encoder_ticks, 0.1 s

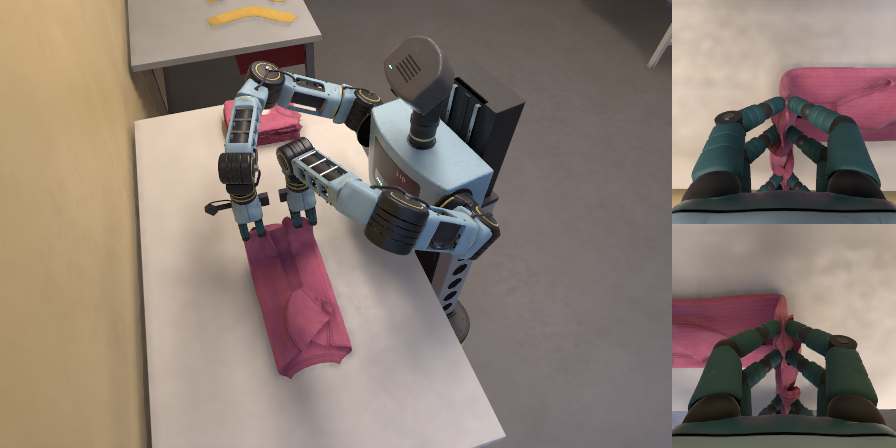R joints 115 26 -101 91 -68 90 -16, 473 -77 136, -1 0 -100, -20 -98 0, 2, tips 19 -9 129, 19 9 128, -19 9 128, -19 -9 129. L joints 130 7 -106 101 -52 75 161, 348 -53 136, 0 -1 -100, 20 98 -1, 1, tips 19 11 128, 19 -6 128, -19 -10 129, -19 8 128. Torso joints 558. Base. Camera 620 645 1057, -29 -55 -78, -88 47 0
3354,2348,894,3083,1277,3072,1863,2,19,-9,129,19,9,128,-19,9,128,-19,-9,129,3527,2128,842,3194,1462,2902,3884,1,19,11,128,19,-6,128,-19,-10,129,-19,8,128,558,0,0,2048

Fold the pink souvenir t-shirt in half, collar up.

3371,2297,897,3028,1301,3082,1860,0,19,10,118,19,-21,109,-19,-21,108,-19,21,109,3543,2175,847,3212,1471,2930,3864,0,19,-8,118,19,23,107,-19,22,107,-19,-22,108,557,0,0,2048
